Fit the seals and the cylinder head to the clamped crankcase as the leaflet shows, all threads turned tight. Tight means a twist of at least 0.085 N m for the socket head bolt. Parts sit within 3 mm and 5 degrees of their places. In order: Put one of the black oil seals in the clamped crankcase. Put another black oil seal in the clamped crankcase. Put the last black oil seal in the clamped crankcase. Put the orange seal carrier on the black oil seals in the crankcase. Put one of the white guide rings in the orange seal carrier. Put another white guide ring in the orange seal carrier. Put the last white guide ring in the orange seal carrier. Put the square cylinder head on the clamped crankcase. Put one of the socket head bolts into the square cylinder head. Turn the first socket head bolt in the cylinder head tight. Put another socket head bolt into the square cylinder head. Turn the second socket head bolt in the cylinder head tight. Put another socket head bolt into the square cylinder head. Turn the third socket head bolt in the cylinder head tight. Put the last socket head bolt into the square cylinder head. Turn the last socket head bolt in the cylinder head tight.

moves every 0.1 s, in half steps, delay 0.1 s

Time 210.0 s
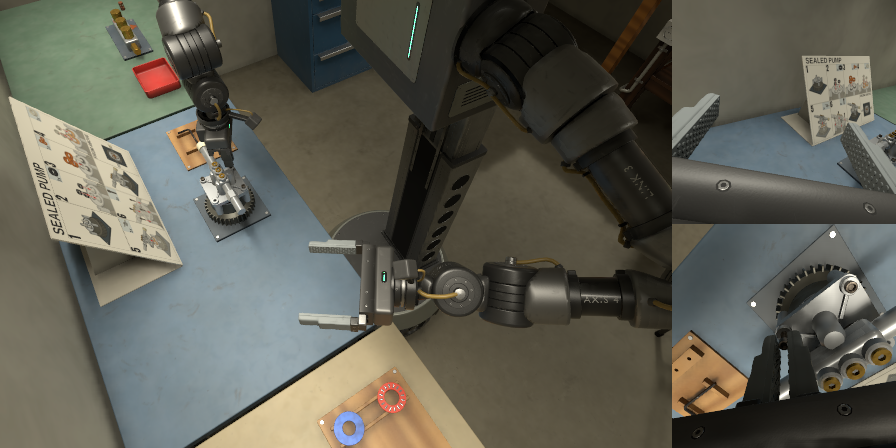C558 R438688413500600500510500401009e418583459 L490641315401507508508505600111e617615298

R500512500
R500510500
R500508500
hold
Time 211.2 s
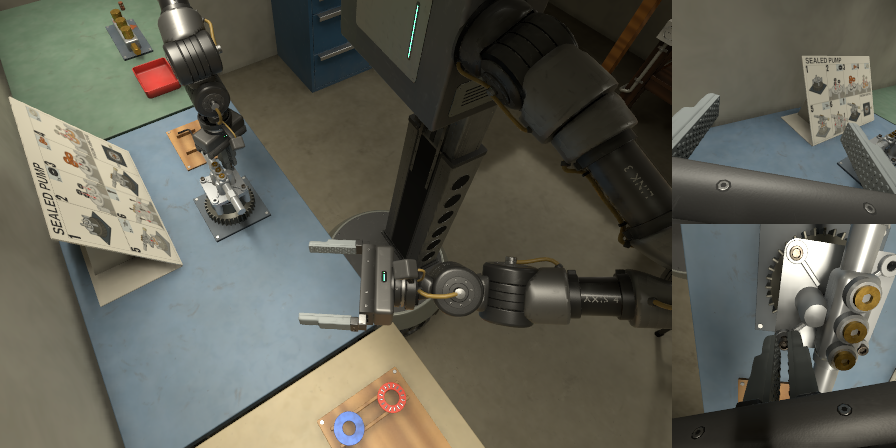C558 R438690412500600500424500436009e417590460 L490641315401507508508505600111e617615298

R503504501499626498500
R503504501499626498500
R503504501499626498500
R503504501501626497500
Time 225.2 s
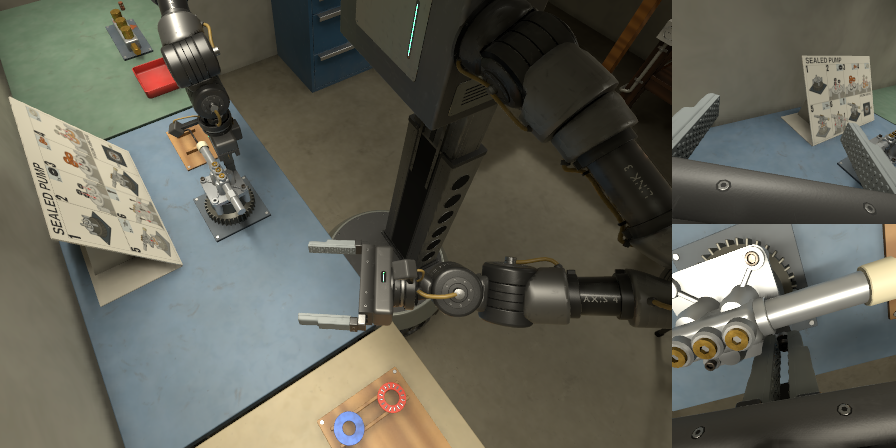C558 R438691412500600500474500597009e417597464 L490642315401507508508505600111e617615298

R504498500502626499500e501488493
R504498500499626498500
R504498500499626498500e499498503
R504498498499626498500e500496500
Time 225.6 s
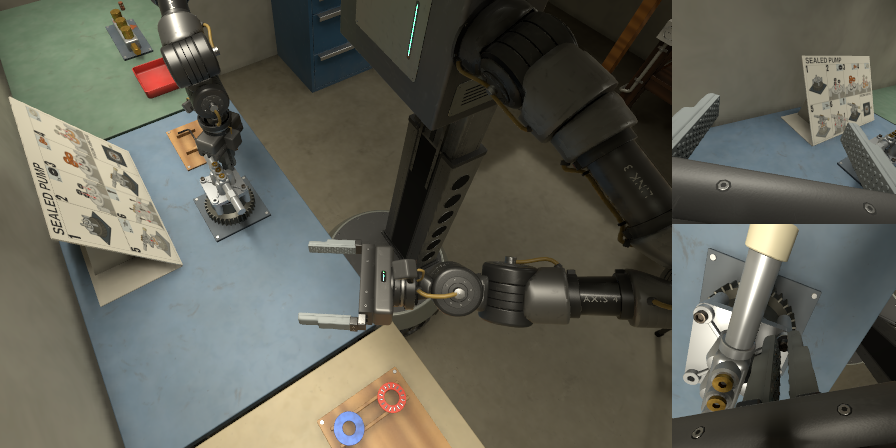C558 R438691413500600500550500587009e417597463 L490642315401507508508505600111e617615298

R504498498500626500500
R504498498500626500500e500496500
R504498498499628498500
R502498499499626498500e499504503
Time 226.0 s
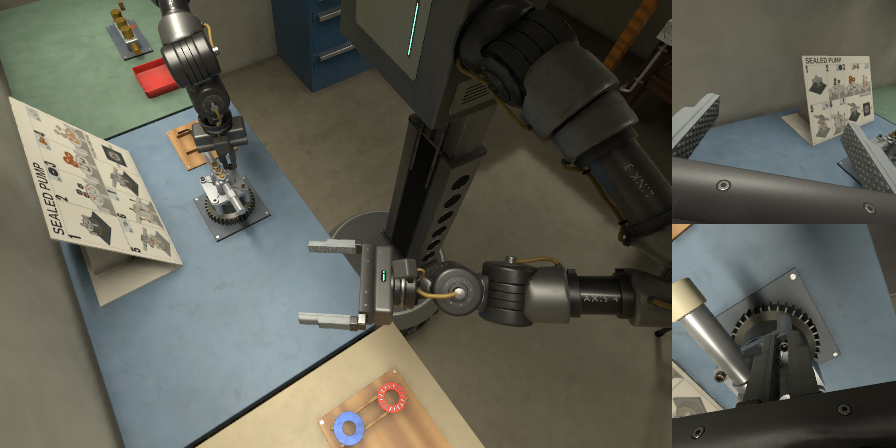C558 R438691413500600500600500504009e417596463 L490641315401507508508505600111e618615299

R501498497499626498500
R501498497500624500500e500500500
R501498497500588500500e501490493
R501498497500540500500
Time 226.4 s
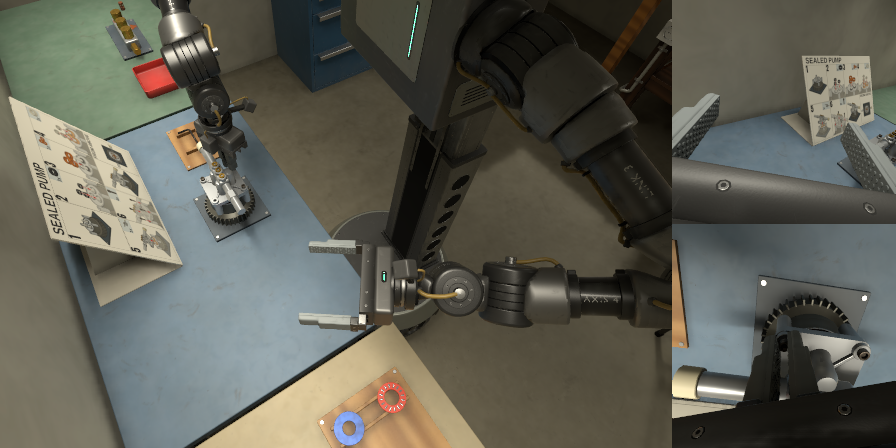C558 R438691413500600500568500427009e417597463 L490641315401507508508505600111e617615298

hold
hold
hold
R500498500500500500510
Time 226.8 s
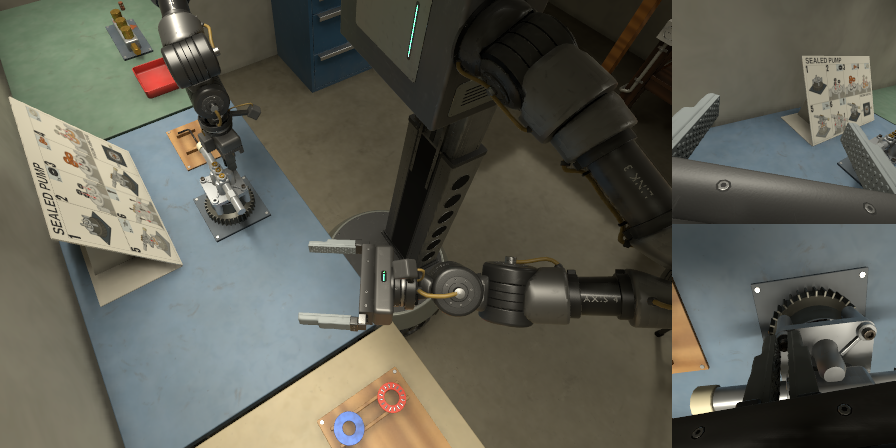C558 R438691413500600500561500421009e417597463 L490641315401507508508505600111e617615298

R500498500500500500503
R500498500500480500500
R500500500500434500500
R500500500500394500500e502480495
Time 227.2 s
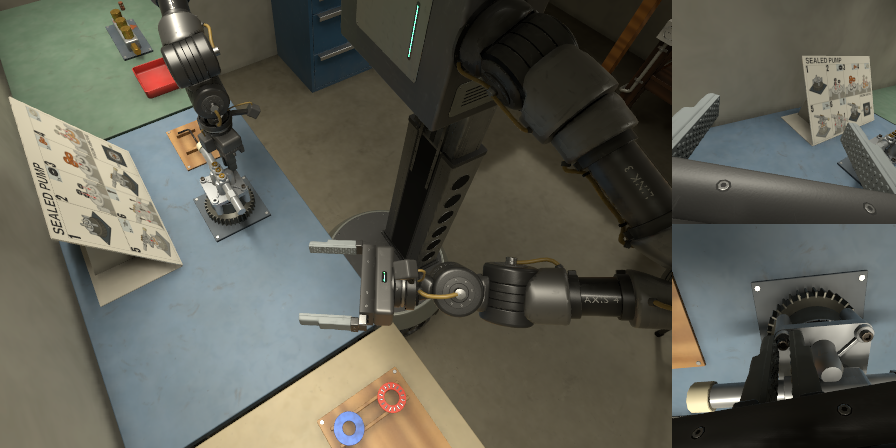C558 R438691412500600500575500434012e417596462 L490642315401507508508505600111e617615298

R500500500499376498500
R500498500500374500500
R501500502500372500500e502478490
R500500500498372501500
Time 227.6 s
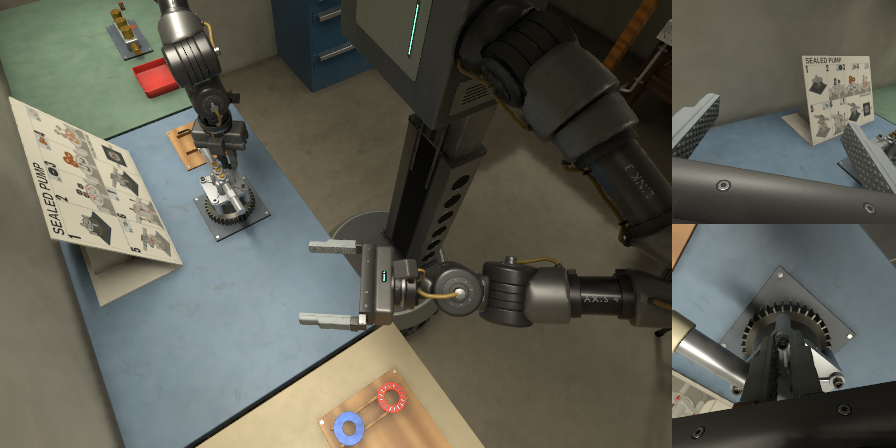C558 R438691413500600500599500516012e417592461 L490642315401507508508505600111e617615298

R500498500500372500500e502474490
R500498500500374500500e505474487
R500500500500374500500
R501500502500374500500e504472490
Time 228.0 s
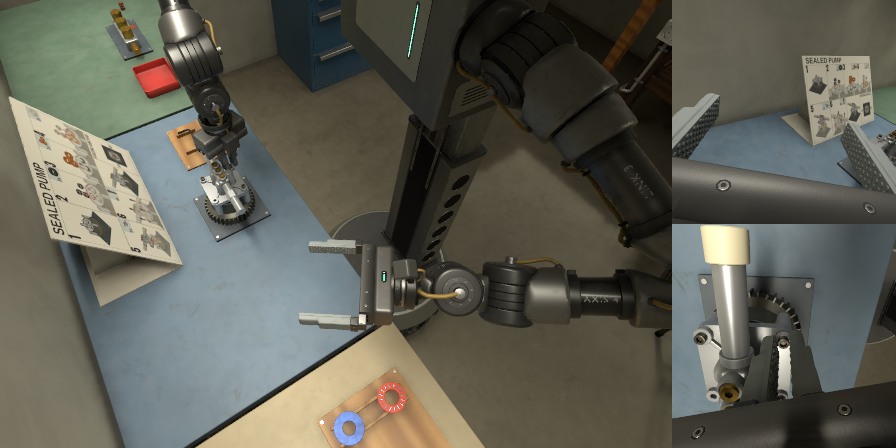C558 R438691412500600500549500587012e418587459 L490642315401507508508505600111e617615298

R500500500500374500500
R500500500500374500500
R498500501500372500500e500494500
R500498500499372498500
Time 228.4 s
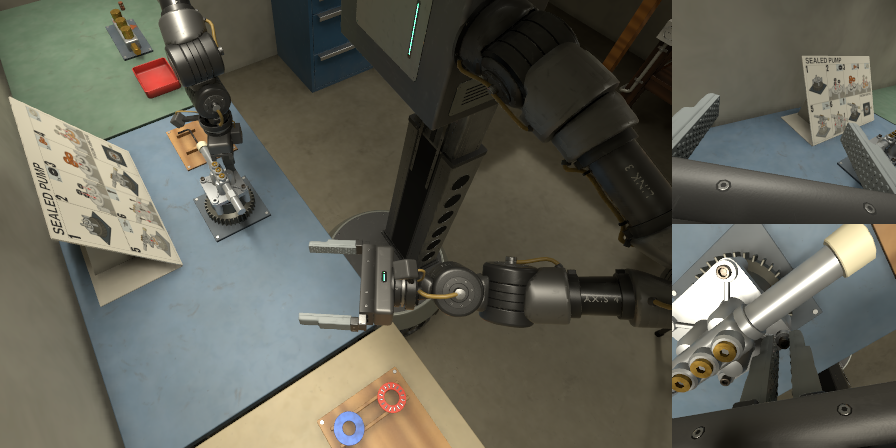C558 R438691412500600500463500593012e419583456 L490641315401507508508505600111e617615298

R501500502500372500500e499506503
R500500500498374501500
R500500500500372500500e500502500
R500498500500374500500e499504503
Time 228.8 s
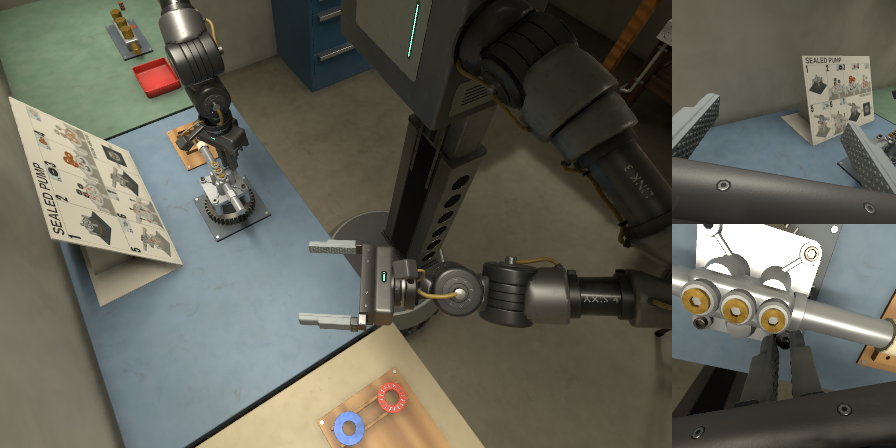C558 R438691412500600500404500529012e419583457 L490641315401507508508505600111e617615298

R501500502500372500500
R500500500499374498500e499504503
R500500500500374500500
R500500500500374500500e501500497
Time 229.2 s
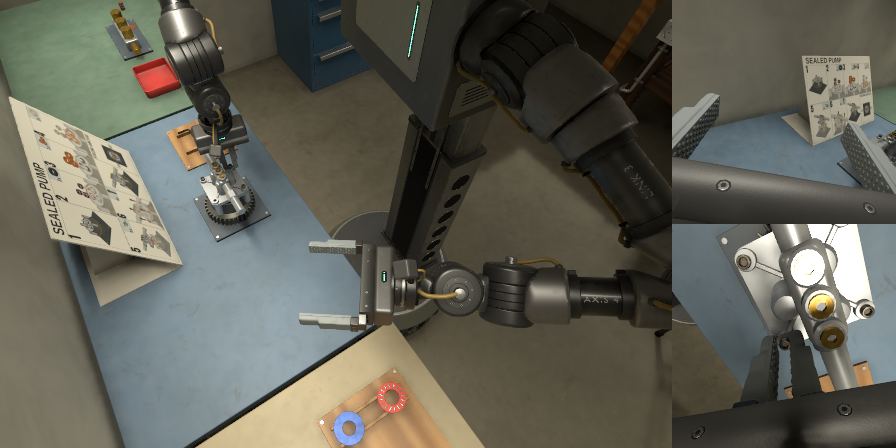C558 R438691412500600500418500443012e419583457 L490641315401507508508505600111e617615298

R500500500500372500500e501500497
R500500500499372498500
R500500500499372498500
R501500502500392500488
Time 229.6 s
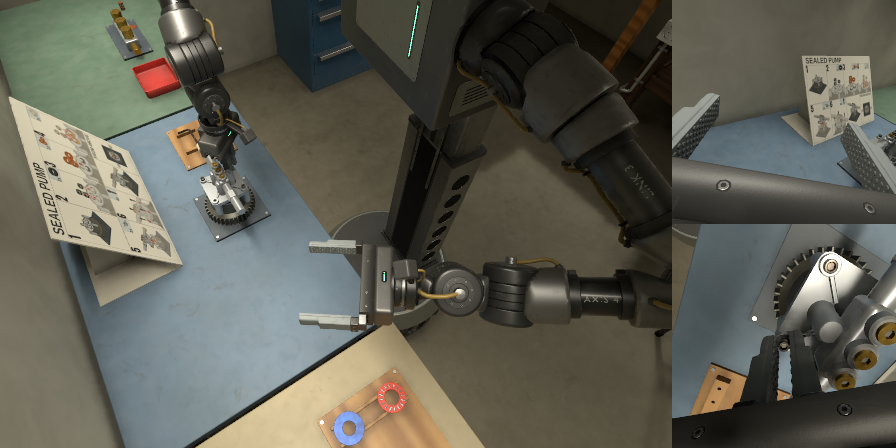C558 R438691412501600500493500400012e420582456 L490641315401507508508505600111e617615298

R500500500500438500500
R500500500500478500500
hold
R500500500500520500500
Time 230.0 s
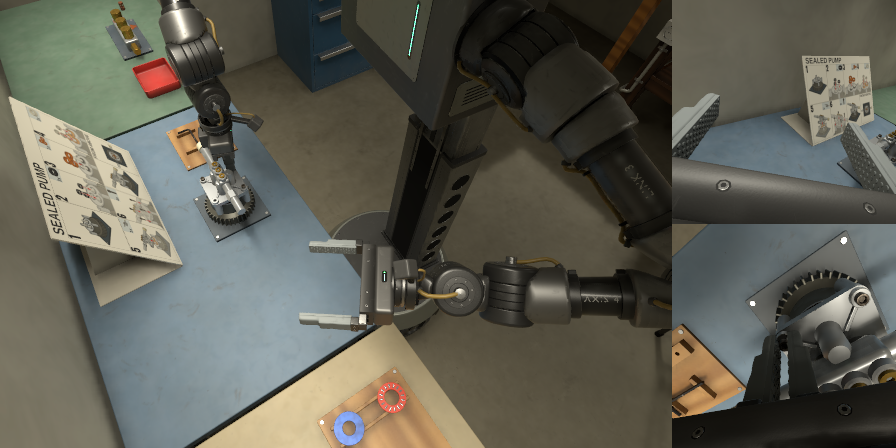C558 R438691413500600500521500402008e420580455 L490641315401507508508505600111e617615298

R500500500500566500500
R500500500500606500500
R500498500500624500500e493518514
R500498500500626500500
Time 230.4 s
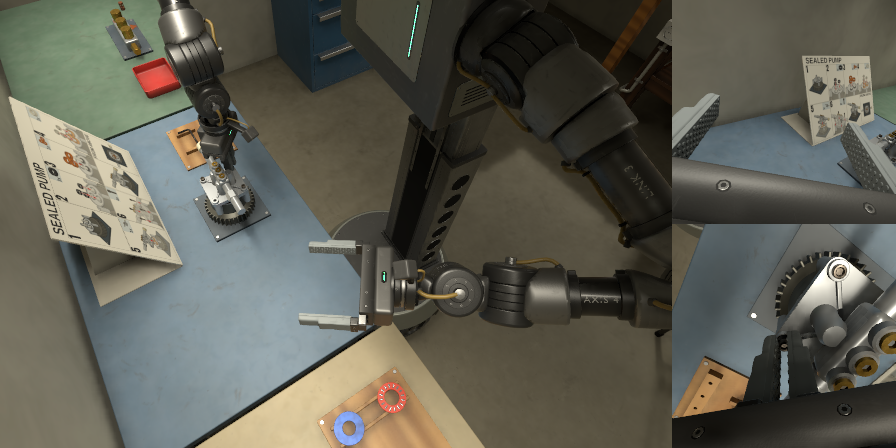C558 R438691412500600500471500404008e419583456 L490642315401507508508505600111e617615298

R500498500500628500500
R501498502500628500500
R501498502500628500500
R501498502500626500500e497518508 Le500500500
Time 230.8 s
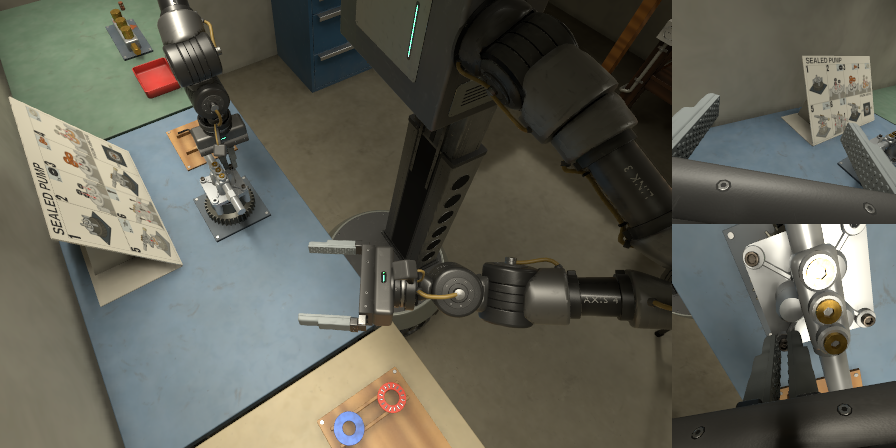C558 R438691412500600500403500474008e418589460 L490642315401507508508505600111e617615298

R501498502500626500500
R501498502502626499500
R503498503502628499500
R503498503500626500500
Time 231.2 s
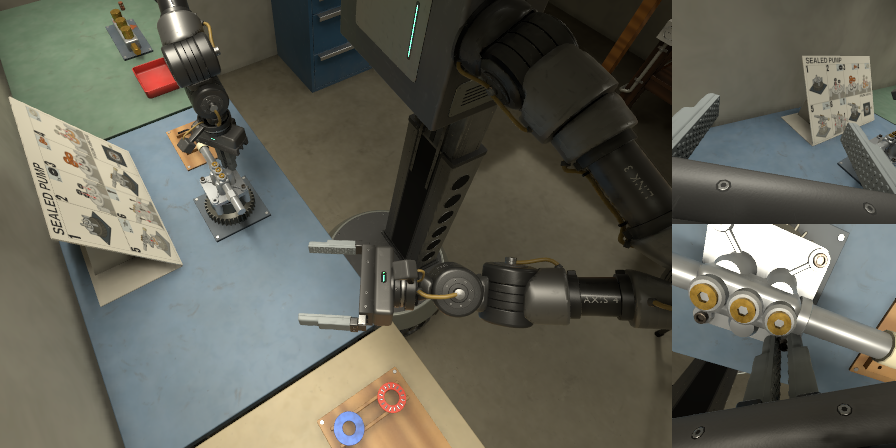C558 R438691412500600500420500560008e417593462 L490642315401507508508505600111e617615298

R503498503500626500500e499520507
R503498503500626500500
R504498500502626499500e501502497
R504498500501628497500e501494493
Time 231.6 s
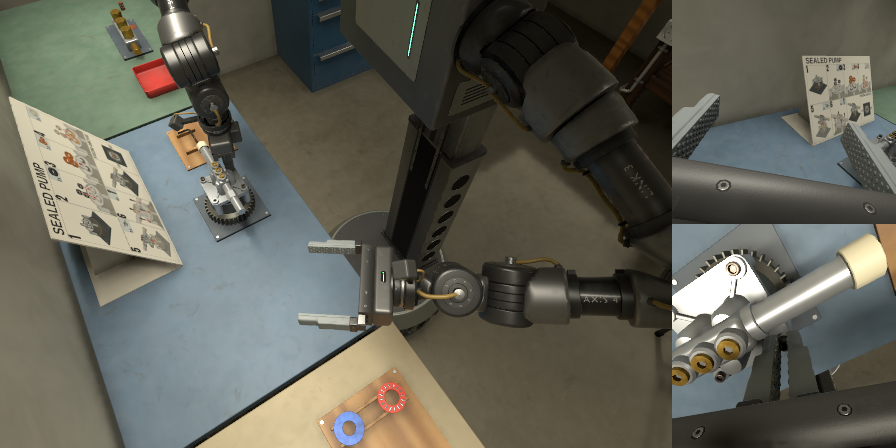C558 R438691413500600500496500600008e417597463 L490641315401507508508505600111e617615298

R504498500499626498500
R504498500500626500500e499496503
R504498498500628500500e500494500
R504498498500626500500
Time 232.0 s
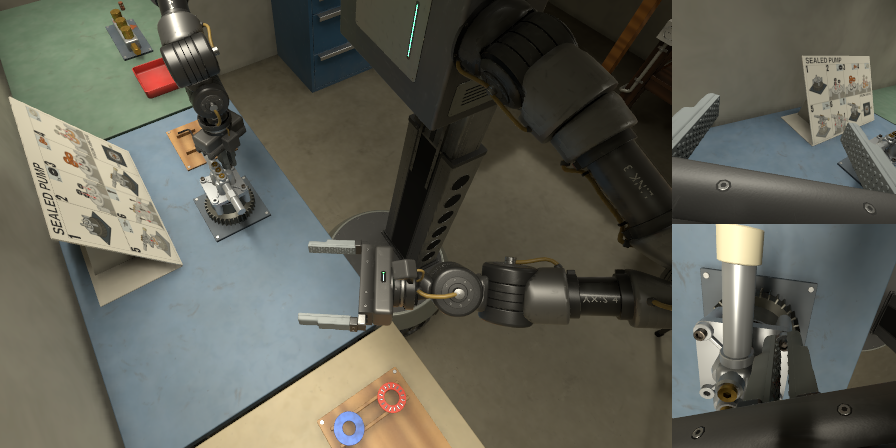C558 R438691413500600500576500565008e417596463 L490641315401507508508505600111e617615298

R504498498500626500500e500496500
R504498498499626498500e500494496
R504498498499628498500
R501498497500626500500e500504500
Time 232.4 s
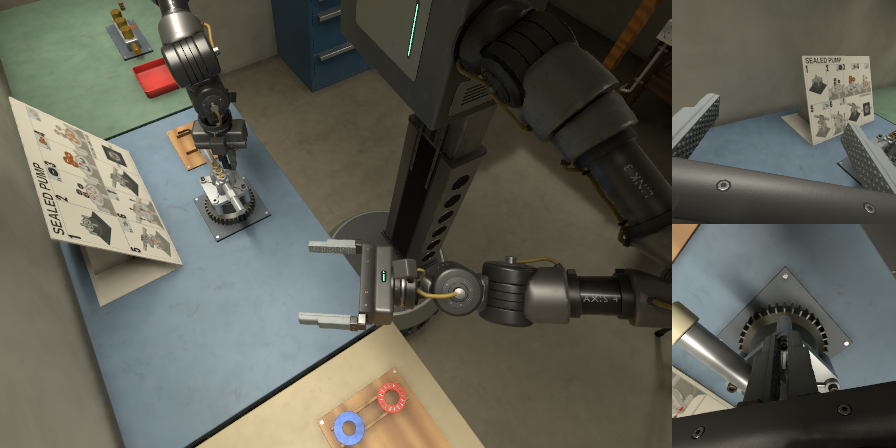C558 R438691413500600500600500493008e417596463 L490642315401507508508505600111e617615298

R501498497500626500500e500496500
R501498497500608500500
R501498497498564501500
hold
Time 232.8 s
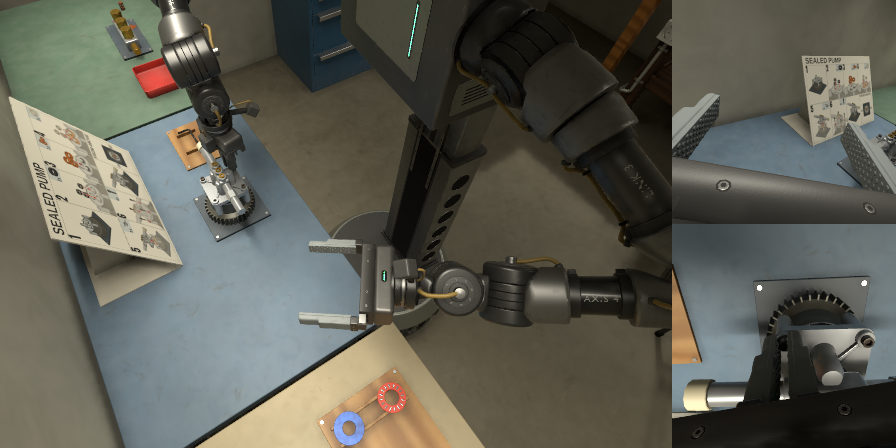C558 R438691413500600501564500424008e417597463 L490641315401507508508505600111e617615298

hold
hold
R499498498500500500510
R499498498500500500504
R500498500500480500500
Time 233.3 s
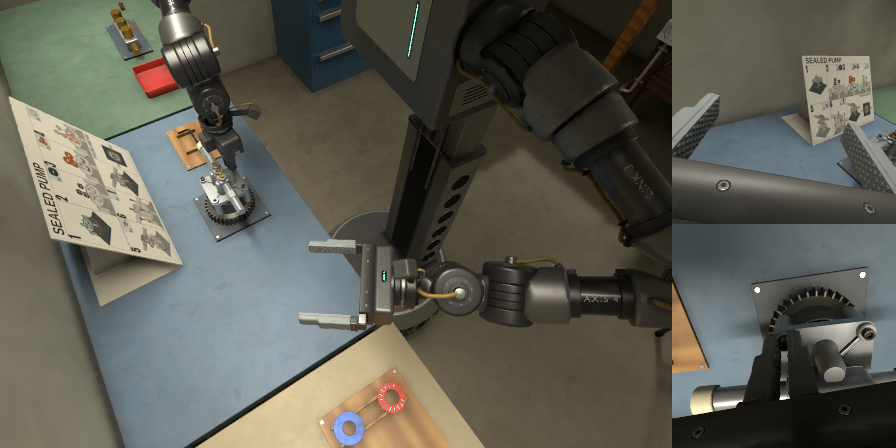C558 R438691413500600500561500421017e417597463 L490641315401507508508505600111e617615298

R501500502500434500500e500484496
R501500502500394500500
R500498500500378500500
R500498500499376498500e503474492
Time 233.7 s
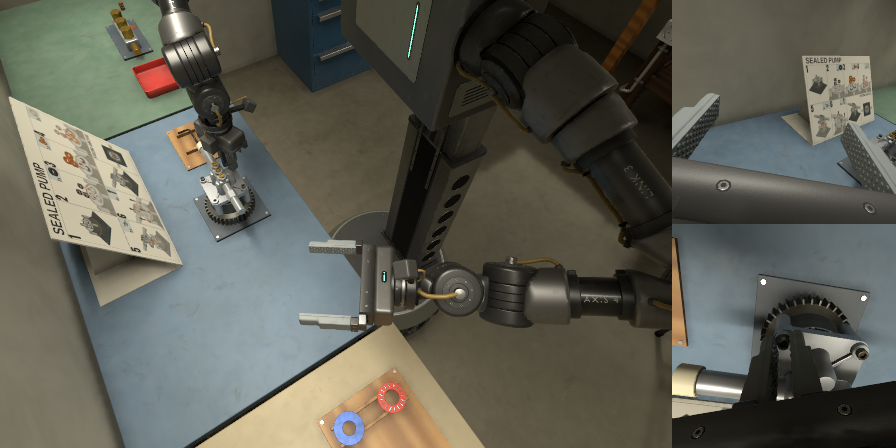C558 R438691412500600500592500461012e417594462 L490641315401507508508505600111e617615298

R500500500499374498500
R500500500500372500500
R501500502500372500500
R500500500500374500500e502476490
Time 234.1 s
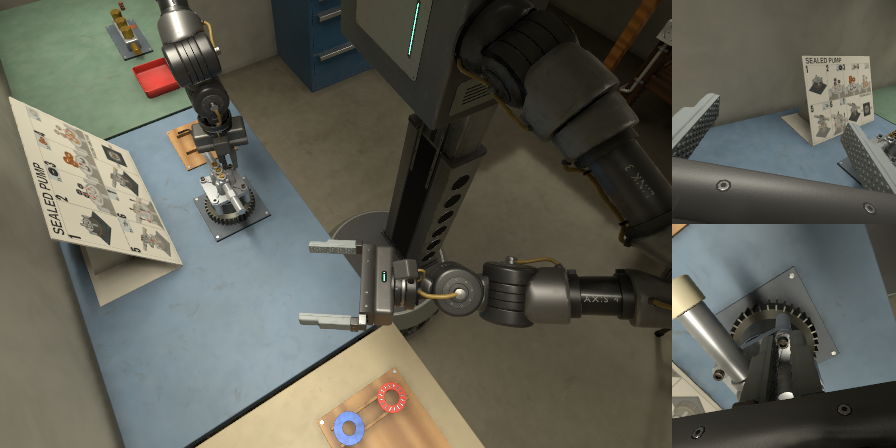C558 R438691413500600500593500538012e417591461 L490641315401507508508505600111e617615299

R500500500500374500500
R500498500498374501500
R500498500498374501500e507474486
R498500501500374500500
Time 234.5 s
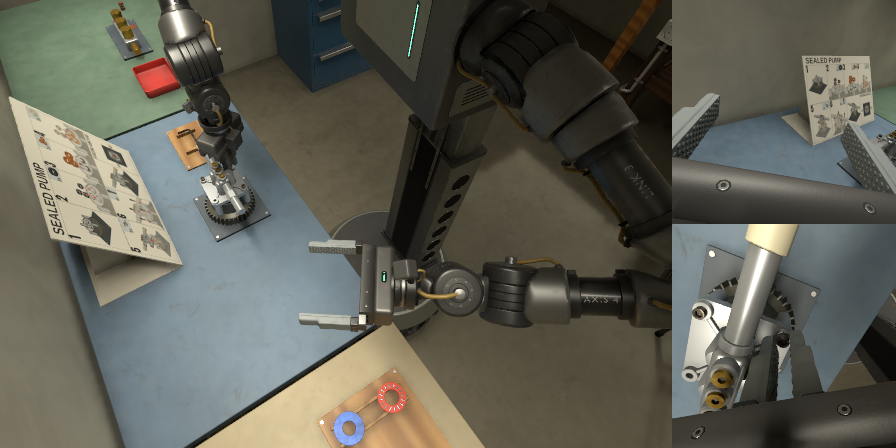C558 R438691412500600500517500598012e419585458 L490642315401507508508505600111e617615298

R500500500500374500500e502488495
R500500500500372500500
R501500502500372500500e499502503
R501500502500374500500e499506503
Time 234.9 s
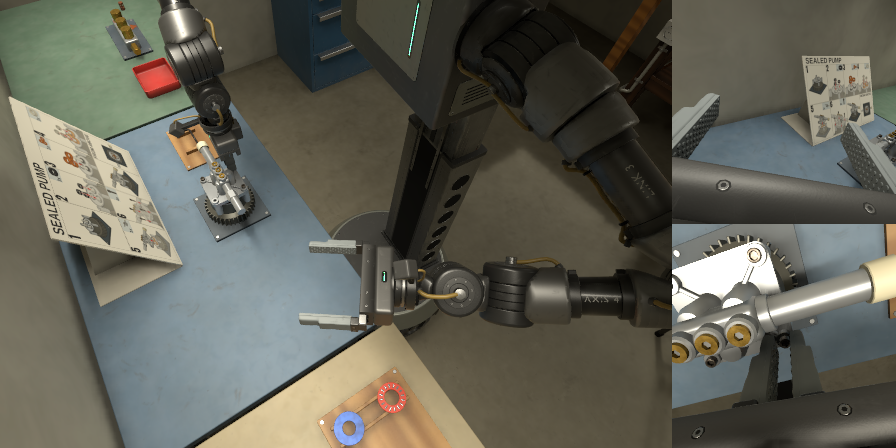C558 R438691412500600500434500575012e419583456 L490641315401507508508505600111e617615298

R501500502499374498500
R500500500499372498500e499500503
R500500500500374500500
R500500500500372500500e500504500
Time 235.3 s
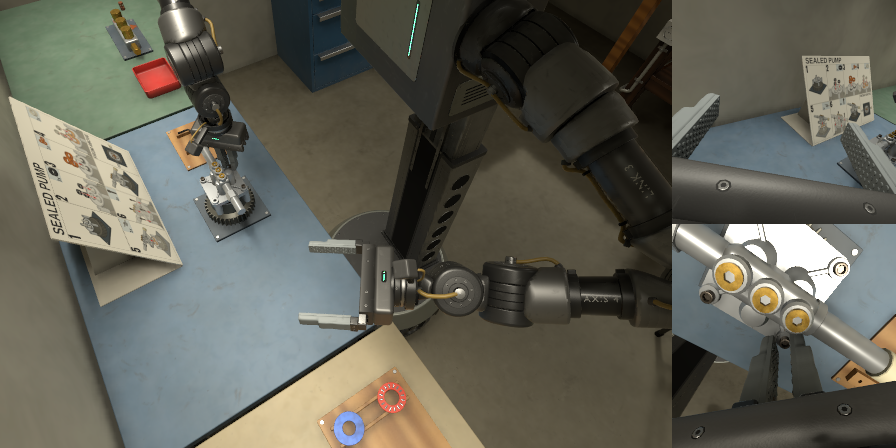C558 R438691413500600500400500496012e419583457 L490642315401507508508505600111e617615298

R500498500498372501500e499502503
R500500500500374500500
R500500500500374500500e501502497
R500500500500374500500
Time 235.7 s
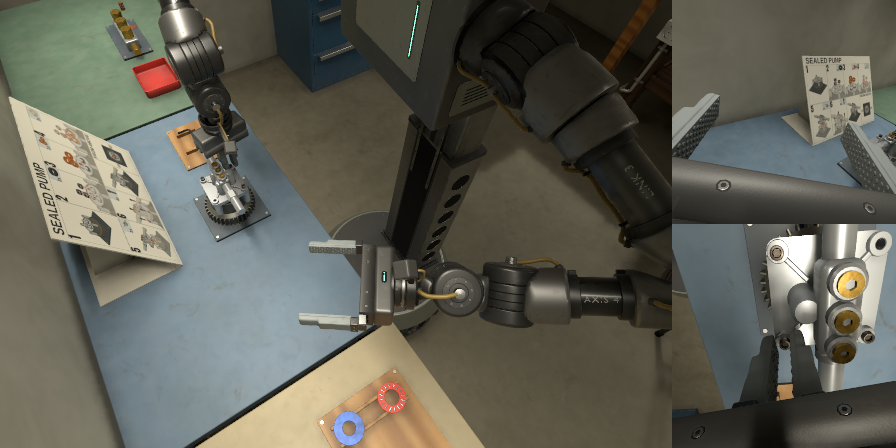C558 R438691412500600500441500419012e419583456 L490641315401507508508505600111e617615298

R498500501500374500500
R500500500500390500488
R500500500500438500500
hold
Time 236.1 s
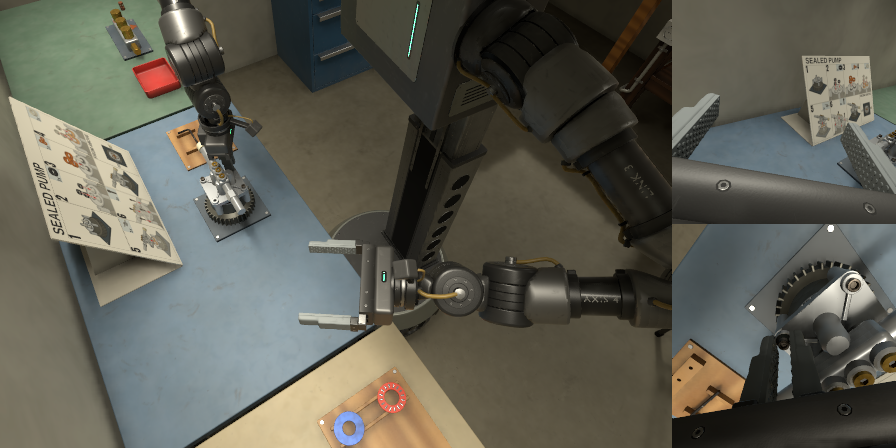C558 R438691412500600500517500402012e420581455 L490641315401507508508505600111e617615298

R501500502499498498500
hold
hold
R500500500500518500500
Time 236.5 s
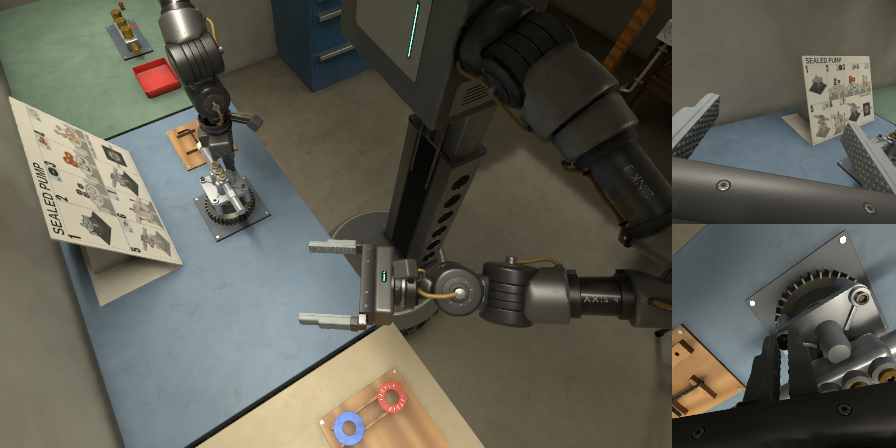C558 R438691413500600500521500402009e420581455 L490641315401507508508505600111e617615298

R500500500500564500500
R500500500500606500500
R500500500500624500500
R500500500500626500500
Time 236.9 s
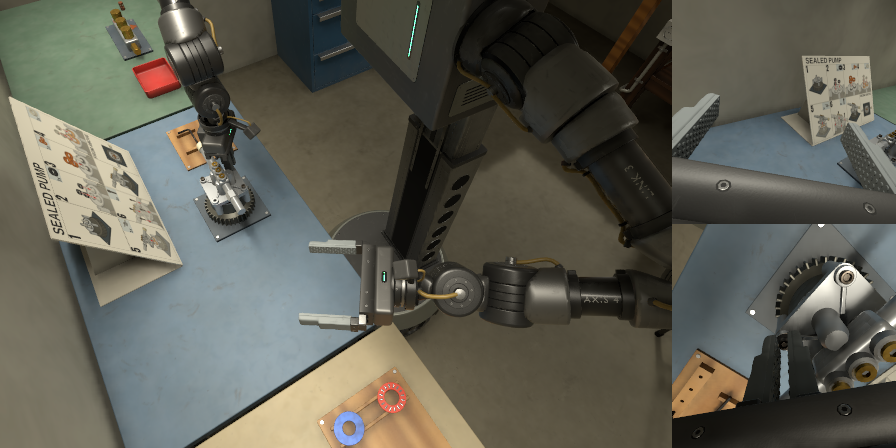C558 R438691412500600500470500404009e419585458 L490642315401507508508505600111e617615298

R500500500500626500500
R501498502500626500500e497518508 Le500500500
R501498502500626500500
R501498502500628500500
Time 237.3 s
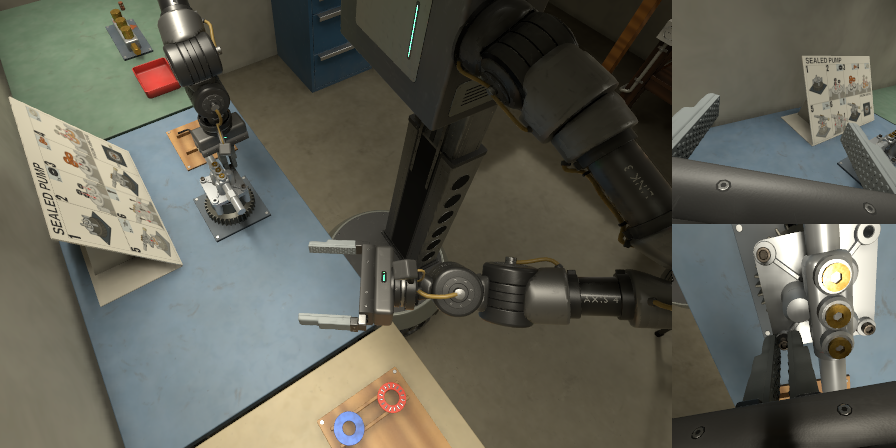C558 R438691412500600500407500463009e418589460 L490642315401507508508505600111e617615298

R501498502502628499500
R503498501502628499500
R503498501500626500500e498518510
R503498501500626500500
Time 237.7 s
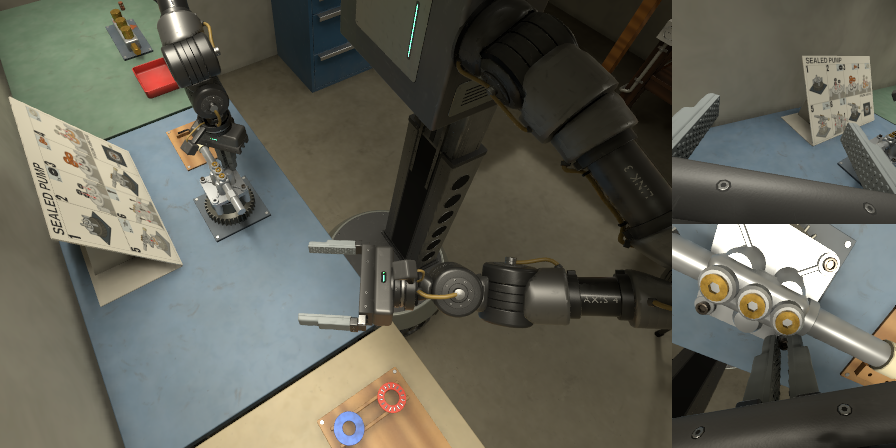C558 R438691412500600500408500540009e417593462 L490642315401507508508505600111e617615298

R503498501500628500500
R503498501500626500500e499512507
R503498501500626500500e500494496
R503498501500626500500
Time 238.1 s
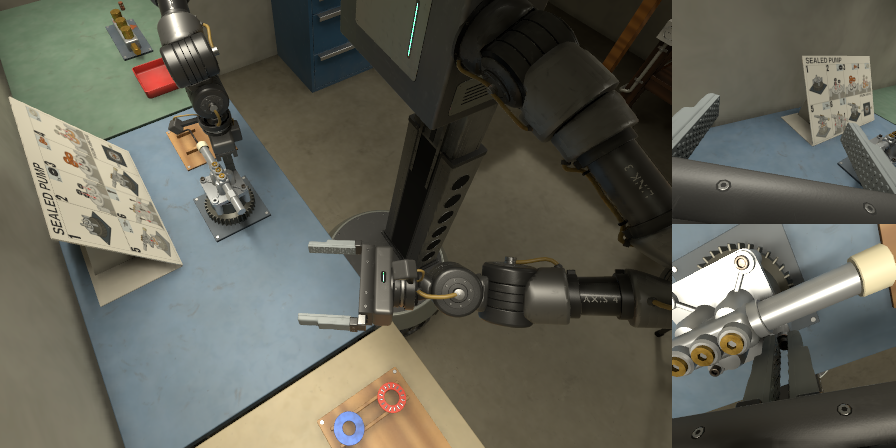C558 R438691413500600500474500597009e417597463 L490641315401507508508505600111e617615299

R504498500500628500500e500500500
R504498500499626498500e500494500
R504498498499628498500
R504498498500626500500e500500500
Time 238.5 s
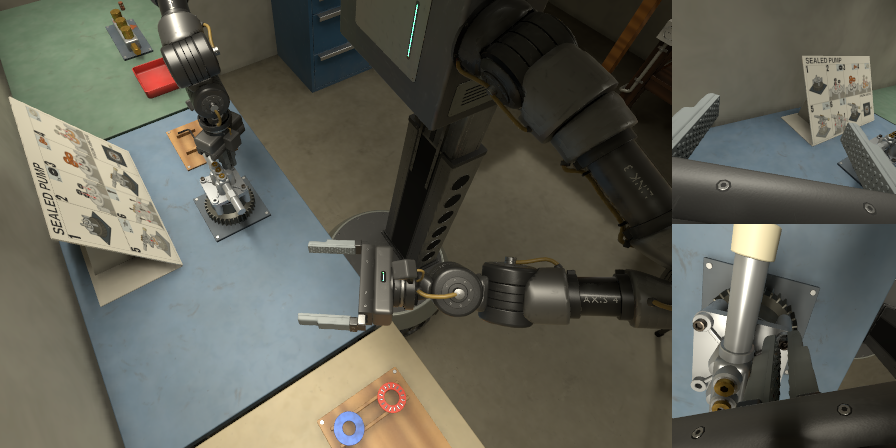C558 R438691413500600500568500574009e417596463 L490641315401507508508505600111e617615298

R502498499500626500500e500492496
R502498499500626500500
R502498499499626498500e499498503
R502498499499626498500e500496500
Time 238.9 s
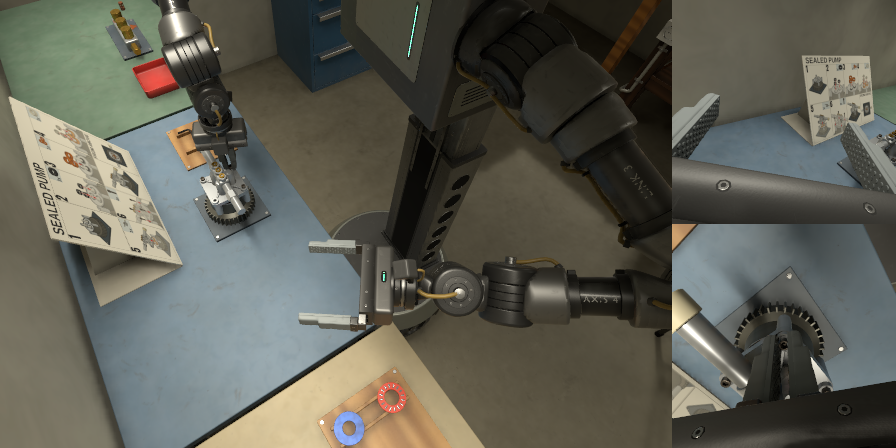C558 R438691413500600500600500504009e417596463 L490642315401507508508505600111e617615298

R502498499500628500500
R502498499500608500500
R502498499500562500500
R502498499500522500500
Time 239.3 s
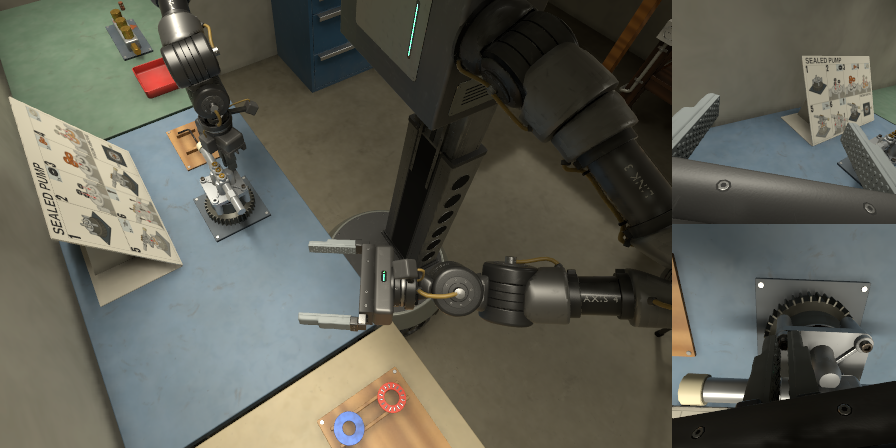C558 R438691413500600500565500424009e417598464 L490642315401507508508505600111e617615298

hold
hold
R500498500500500500510
R500498500500500500503
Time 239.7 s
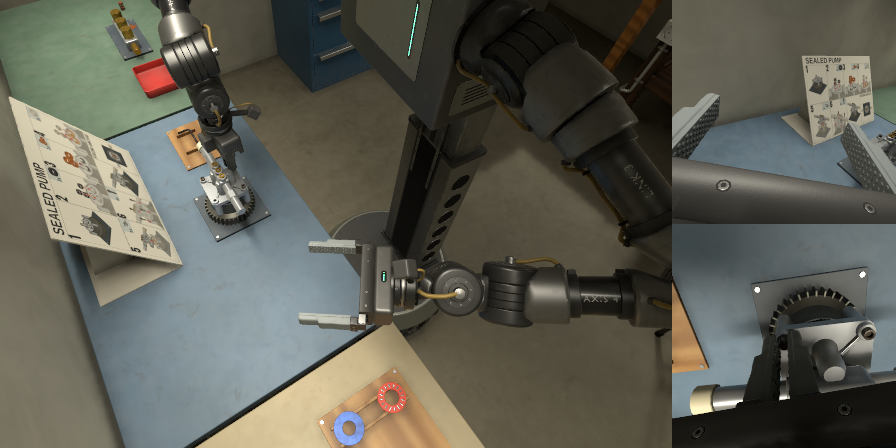C558 R438691413500600500561500421009e417598463 L490641315401507508508505600111e617615298

R500498500500496500500
R500498500500462500500
R500500500500418500500e500482496
R500500500500392500500
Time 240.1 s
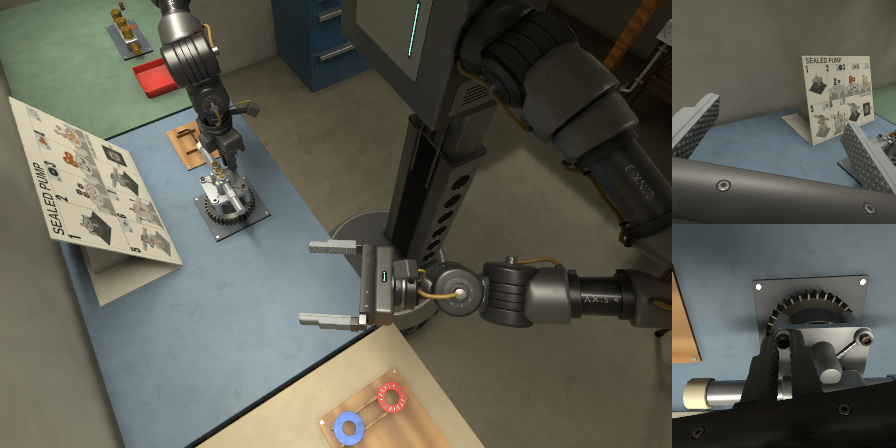C558 R438691412500600500580500441012e417597463 L490641315401507508508505600111e617615298

R500500500500384500500
R501500502500382500500e502476495
R501498502500382500500
R500498500500382500500
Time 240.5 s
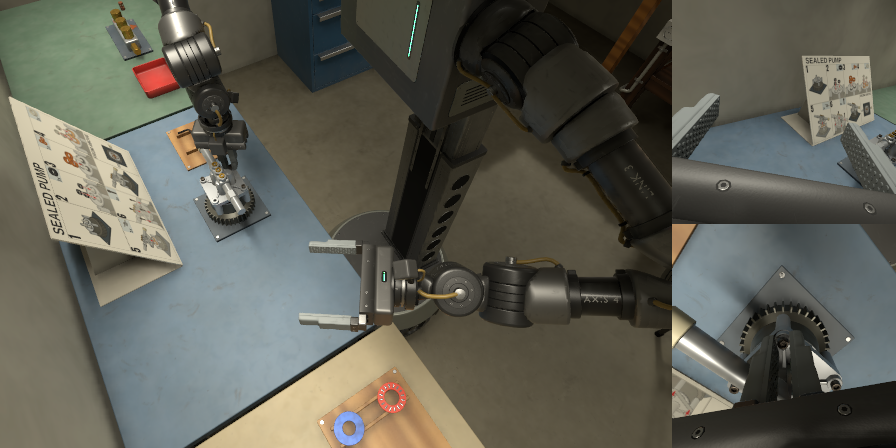C558 R438691413500600500598500518012e417592461 L490642315401507508508505600111e617615298

R499500498499382498500e502476490
R500500500500382500500
R500500500500382500500
R501500502500382500500
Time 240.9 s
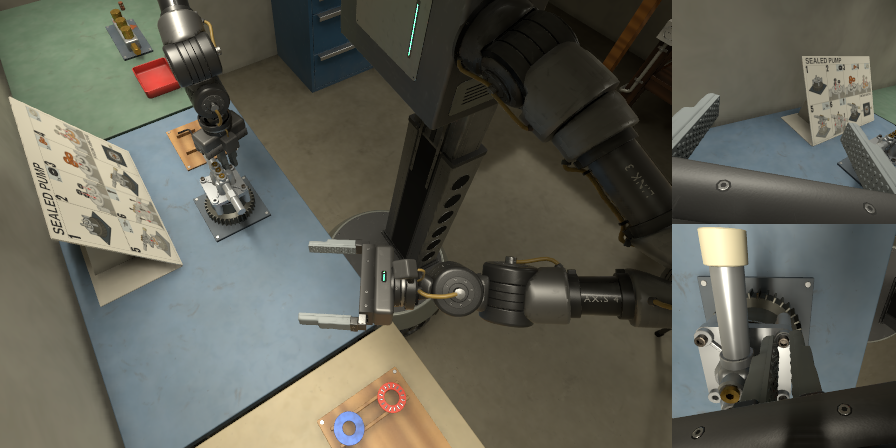C558 R438691412500600500552500585012e418588459 L490641315401507508508505600111e617615299

R500500500500382500500e503480492
R500500500500384500500
R500498500500382500500e507474486
R501498502499382498500e504488494
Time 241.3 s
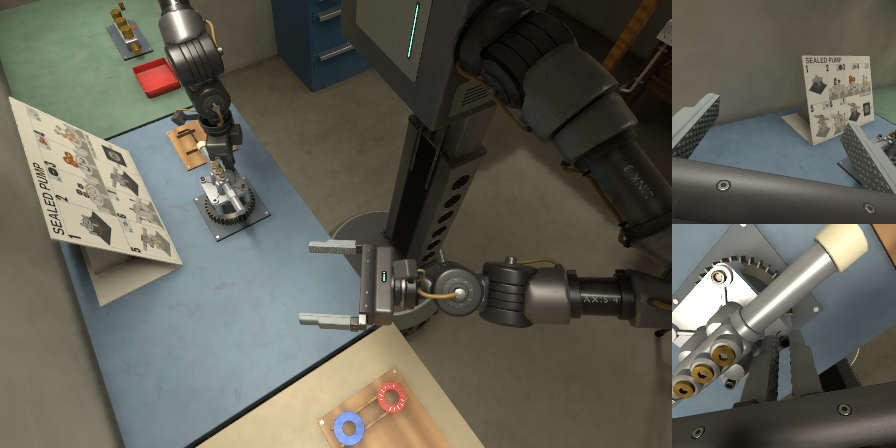C558 R438691412500600500472500596012e419584457 L490641315401507508508505600111e617615298

R500498500499382498500
R500500500497384499500
R498500501498382501500e499506503
R500500500500382500500
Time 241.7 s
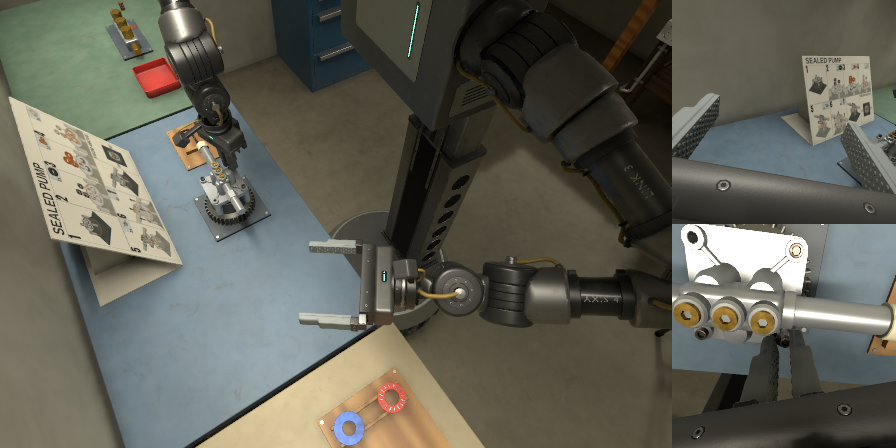C558 R438691413500600500415500553012e419582456 L490641315401507508508505600111e617615298

R500500500500382500500e501502497
R500500500498382501500e499502503
R501500502498382501500
R501500502500382500500e500502500
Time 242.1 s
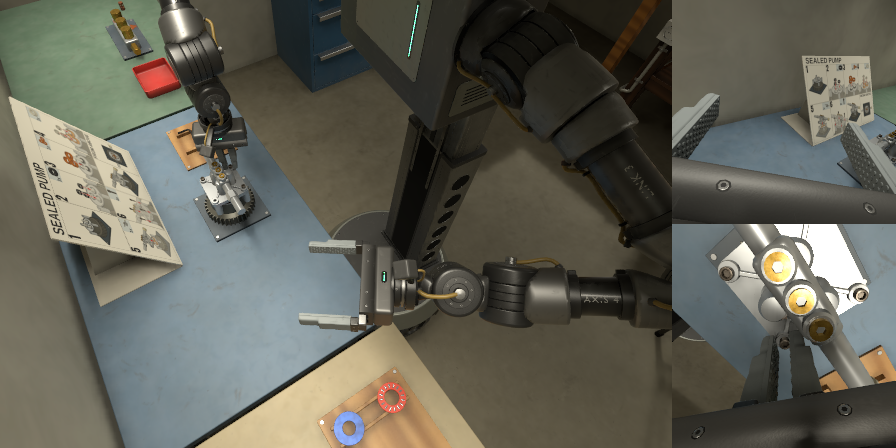C558 R438691413500600500407500463012e419583457 L490642315401507508508505600111e617615298

R500500500500382500500
R500500500500384500500e501496497
R500500500500386500488e500506500
R500500500500420500500
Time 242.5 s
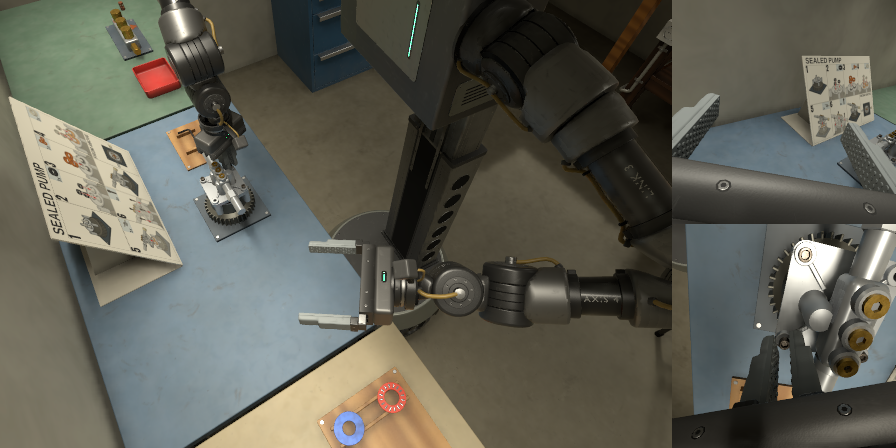C558 R438691412500600500455500411012e419582456 L490641315401507508508505600111e617615298

R499500503500464500500
hold
R500500500500502500500
R500500500500540500500
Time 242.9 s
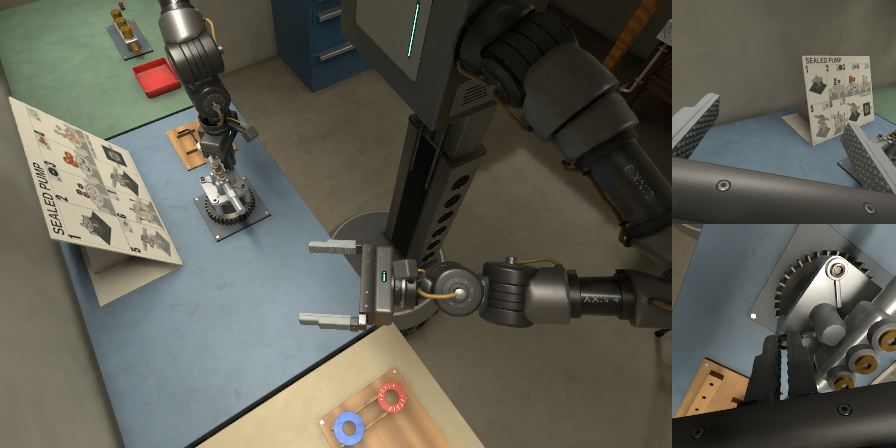C558 R438691412500600500479500402008e419583457 L490641315401507508508505600111e617615298

R500500500500586500500
R500500500500616500500
R501500502500624500500
R501500502500624500500
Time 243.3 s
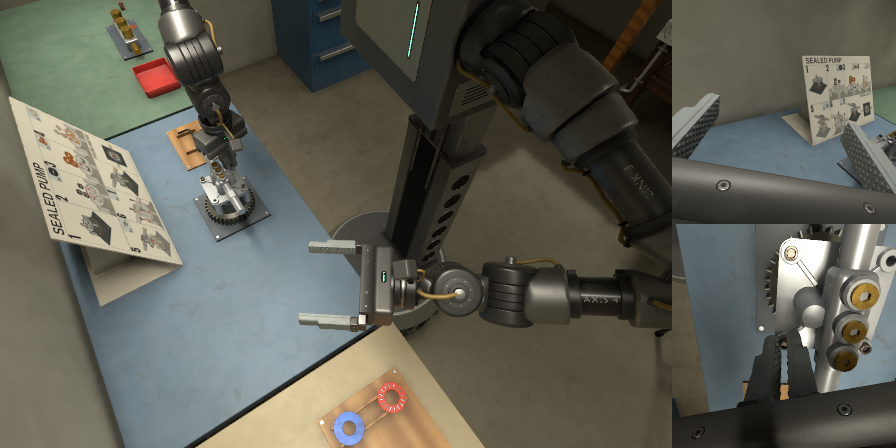C558 R438691412500600500420500440008e418587459 L490642315401507508508505600111e617615298

R501500502500624500500
R501500502500624500500
R501500502500624500500
R501500502500624500500e498518505
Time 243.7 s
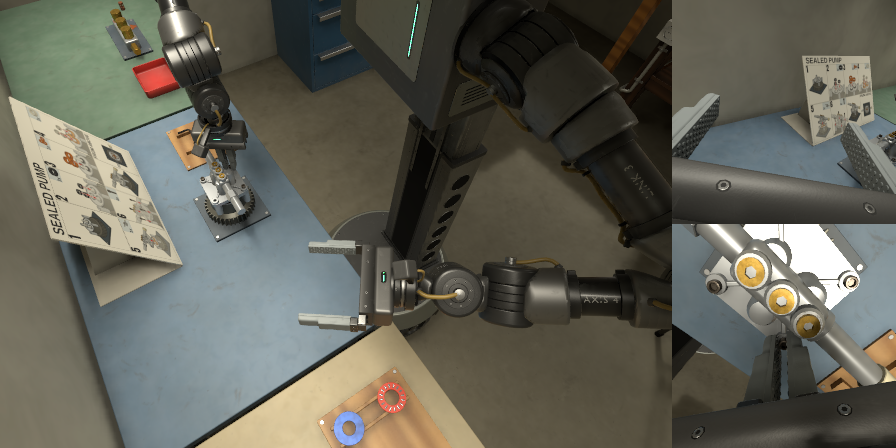C558 R438691412500600500403500524008e417593462 L490642315401507508508505600111e617615298

R503500501500622500500
R503500501500624500500
R503498501499624498500
R503498501499624498500e500498500
